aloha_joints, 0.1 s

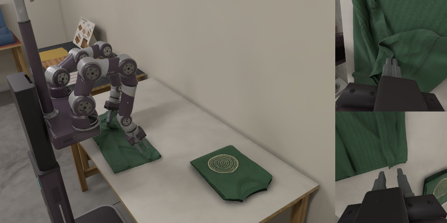R joints 8 23 61 112 0 -36 -94, 320 -223 95, 34 -5 -94, 94 -5 35, 30. L joints 14 68 11 95 0 33 84, 327 253 37, -43 -11 -89, 89 11 -44, 2. Torso joints 822. Base. Camera -291 -1532 1137, 44 74 -50, 84 -54 -6
[0.238, 1.183, 0.188, 1.663, 0.004, 0.568, 1.464, 0.02, 0.131, 0.395, 1.069, 1.952, 0.003, -0.630, -1.644, 0.32, 0.822, 0.000, 0.000, 0.000]

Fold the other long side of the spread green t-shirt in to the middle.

[0.235, 1.130, 0.203, 1.719, -0.002, 0.530, 1.465, 0.02, 0.132, 0.394, 1.069, 1.952, 0.003, -0.631, -1.644, 0.32, 0.822, 0.000, 0.000, 0.000]
